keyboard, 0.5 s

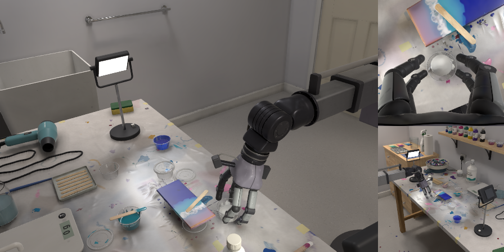R 64 544 569, -36 93 -4, -13 0 99, 61, tips 18 -39 146, 18 38 147, -18 38 147, -18 -38 147. Camera 572, -3 48 88, 100 7 0

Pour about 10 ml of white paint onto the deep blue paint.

> f2 l1 x17 thumb 0 9 0 index 0 -7 0 middle 0 -7 0 ring 0 7 0
